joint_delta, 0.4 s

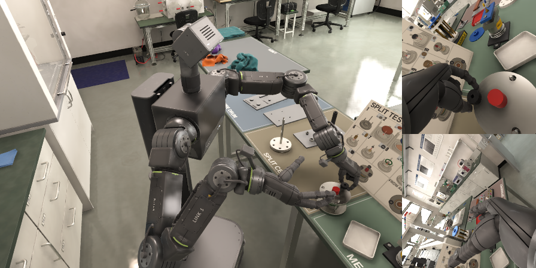R joints 15 53 19 142 48 -67 131, 476 -273 409, 69 73 5, 71 -65 -27, 81, tips 13 -10 103, 18 89 104, 3 90 105, -11 90 102, -24 88 86. L joints 87 24 -102 88 51 -61 73, 609 45 94, 1 0 -100, -100 9 -1, 5, tips -2 -27 104, 27 -51 105, 5 -38 58, -8 -35 51, -18 -34 47. Torso joints 746. Base. Camera 434 -729 852, -36 72 -60, 92 39 -8

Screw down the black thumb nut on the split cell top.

L500500500500500500500513t516509500i486492500m500500500r500500499l500500500 B500500500
